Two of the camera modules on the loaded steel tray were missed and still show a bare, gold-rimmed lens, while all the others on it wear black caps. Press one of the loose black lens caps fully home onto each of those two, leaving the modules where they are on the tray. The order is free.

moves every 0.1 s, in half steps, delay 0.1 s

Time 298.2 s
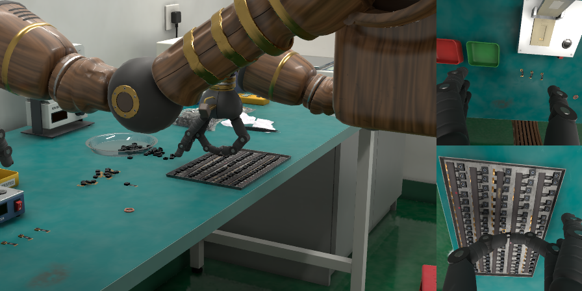C517 R505615626499600500406499533003t500488629i523587640m500509631r477587640e576577582 L406589518500600500549500587126t500576645i523426647m500426647r477426647e479550478

R511508503
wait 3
Ri500503498r500503498
hold
Ri500503498r500503498
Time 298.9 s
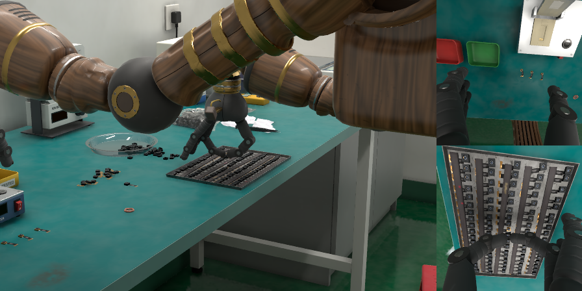C517 R507616626499600500405499532003t500488629i523588640m500509631r477588640e579578583 L406589518500600500549500587126t500576645i523426647m500426647r477426647e479551478

Ri500503498r500503498
Ri500503498r500503498
Ri500503498r500503498
Ri500503498r500503498
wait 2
R501506502i500508493r500508493
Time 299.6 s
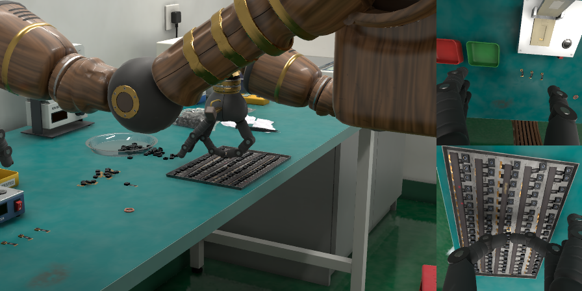C517 R507616626499600500405499532003t500488629i523594636m500509631r477594636e579578583 L406589518500600500549500587126t500576645i523426647m500426647r477426647e479550478

R502514506i500508493
R501516504i500508493
R501514502i500504497r500502498
R500510500
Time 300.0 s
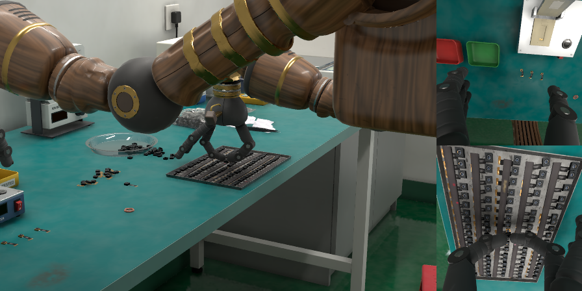C517 R507619627499600500405499532003t500488629i523602629m500509631r477601630e579578583 L406589518500600500549500587126t500576645i523426647m500426647r477426647e479551478

R502506499i500501499r500500501
R501504498
R500504500
hold
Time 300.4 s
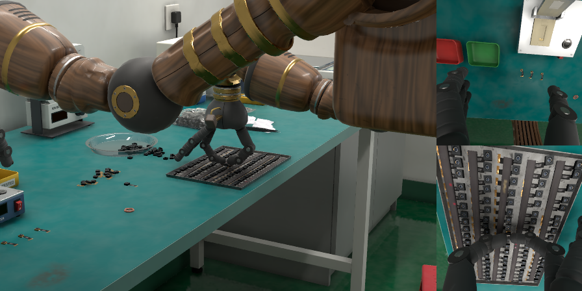C517 R507621627499600500405499532003t500488629i523603628m500509631r477602630e579578583 L406589518500600500549500587126t500576645i523426647m500426647r477426647e479551478

hold
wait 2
R502500499
R502502499
hold
